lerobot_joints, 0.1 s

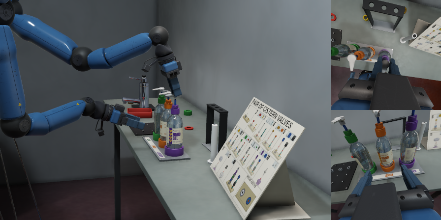R joints -39 2 96 -54 -47 59, 573 17 934, 94 0 -34, 0 -100 1, 85. L joints -29 55 59 -9 -97 26, 699 -84 1076, 32 0 -95, 0 -100 0, 22. Torso joints 705. Base. Camera 237 -1655 1383, 25 94 -23, 97 -25 2
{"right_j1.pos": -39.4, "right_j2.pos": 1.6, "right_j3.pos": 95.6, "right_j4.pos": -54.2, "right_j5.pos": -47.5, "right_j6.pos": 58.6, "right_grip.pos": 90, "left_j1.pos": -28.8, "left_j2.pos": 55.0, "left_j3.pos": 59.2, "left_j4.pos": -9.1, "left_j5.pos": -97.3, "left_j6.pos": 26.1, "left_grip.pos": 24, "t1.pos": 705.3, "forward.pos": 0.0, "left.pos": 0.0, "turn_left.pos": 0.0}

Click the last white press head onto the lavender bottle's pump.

{"right_j1.pos": -39.4, "right_j2.pos": 1.6, "right_j3.pos": 95.6, "right_j4.pos": -54.2, "right_j5.pos": -47.5, "right_j6.pos": 58.6, "right_grip.pos": 90, "left_j1.pos": -28.8, "left_j2.pos": 54.5, "left_j3.pos": 58.4, "left_j4.pos": -9.0, "left_j5.pos": -96.1, "left_j6.pos": 26.4, "left_grip.pos": 14, "t1.pos": 705.3, "forward.pos": -0.2, "left.pos": 0.0, "turn_left.pos": 0.0}
